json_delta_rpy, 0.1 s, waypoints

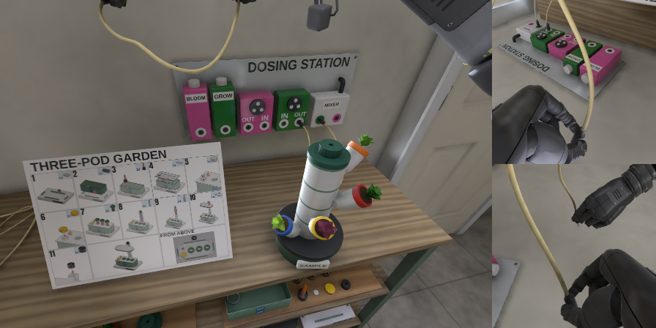R 642 13 544, 88 21 -43, -12 97 23, 2, tips 15 35 124, 16 59 125, 7 45 62, -10 43 56, -22 42 50. L 632 257 543, 77 47 -43, -20 82 54, 2, tips 15 -35 124, 16 -59 125, 7 -45 63, -10 -43 56, -22 -42 51. Base. Head 0 33. Camera 123 1 550, 79 0 -61, 0 -100 0

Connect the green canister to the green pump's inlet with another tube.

{"right": {"position": {"x": -0.5, "y": -1.6, "z": 0.4}, "rotation": {"roll": 0.4, "pitch": 0.3, "yaw": -0.2}, "grip": 0.01, "thumb": {"thumb_x": -0.2, "thumb_y": 11.8, "thumb_z": -3.9}, "index": {"index_x": 1.7, "index_y": -11.1, "index_z": -3.7}, "ring": {"ring_x": -0.2, "ring_y": 0.3, "ring_z": -0.3}, "little": {"little_x": 0.7, "little_y": -0.8, "little_z": 0.7}}, "left": {"position": {"x": -0.6, "y": -1.4, "z": 0.6}, "rotation": {"roll": -0.5, "pitch": -0.4, "yaw": 0.4}, "grip": 0.00, "thumb": {"thumb_x": 1.2, "thumb_y": -12.9, "thumb_z": -4.0}, "index": {"index_x": 2.0, "index_y": 13.0, "index_z": -5.2}, "middle": {"middle_x": 0.0, "middle_y": 0.0, "middle_z": 0.1}, "ring": {"ring_x": -0.1, "ring_y": -0.3, "ring_z": -0.3}, "little": {"little_x": 0.7, "little_y": 0.9, "little_z": 0.0}}, "base": {"forward": 40.4, "left": -141.7, "turn_left": 4.6}, "head": {"pan": 0.1, "tilt": -0.2}}
